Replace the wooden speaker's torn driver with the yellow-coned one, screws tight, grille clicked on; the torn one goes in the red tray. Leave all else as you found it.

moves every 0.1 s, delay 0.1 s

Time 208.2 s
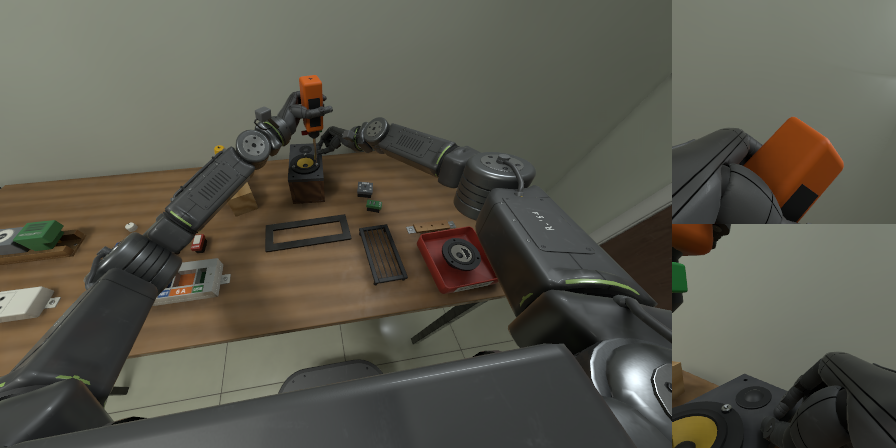C553 R485602397431572496469476592000t519533602i513551605m505537560r492534554l482533549e561564316 L490559381598494521522522405026t520497604i517456599m504462592r491464591l476457590e415584289

Ri500498500
Rl501501499
L499505500
L499506500
hold
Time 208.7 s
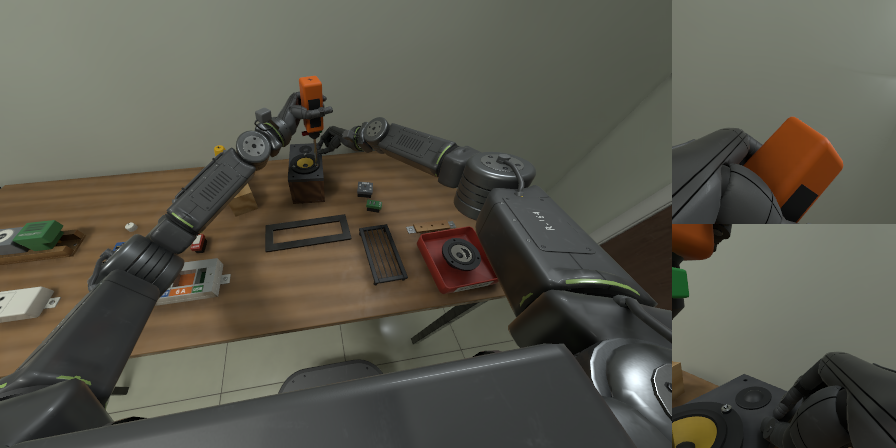C553 R485602397430572496469476592000t519533603i514551605m505537560r492534554l482533548e561564316 L490559381598494521522522405026t520497604i517456599m504462592r491464591l476457590e415585288

Ri500499500 L500506500
hold
Rl500499501 L500506500
Rm500500501
hold
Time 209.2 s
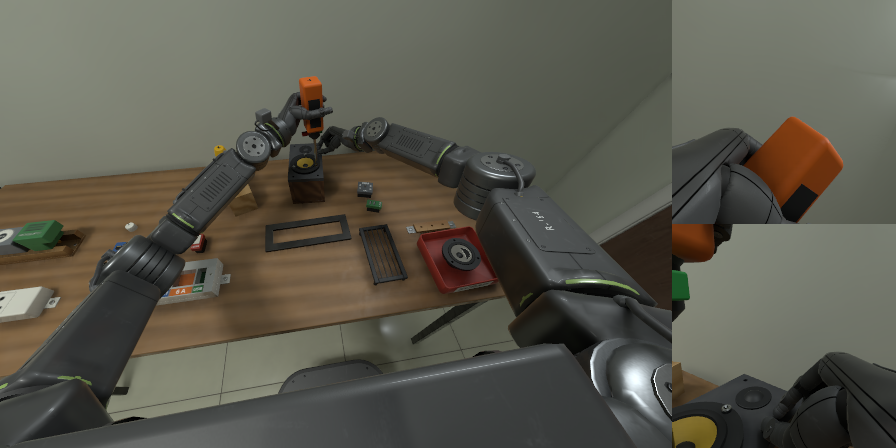C553 R485602397430572496469476592000t519533602i514550606m505537560r492534554l482533548e561564316 L490559381598494521522522405026t520497604i517456599m504462592r491464591l476457590e416585289

L499507500
Rr500500501
Ri499500500
Rt494495502 L500507500
hold
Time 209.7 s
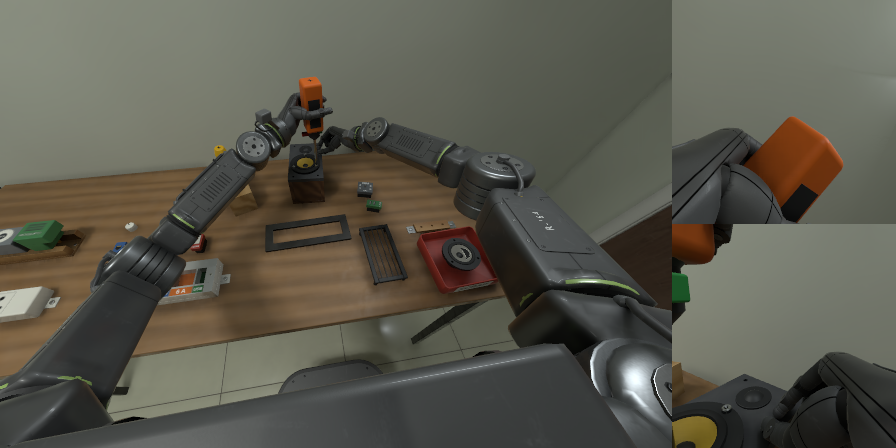C553 R485602397430572496469476592000t519533602i514551606m505537561r492534554l482533549e561564316 L490560382598494521522522405026t520497604i517456599m504462592r491464591l476457590e416585288

hold
hold
hold
hold
hold
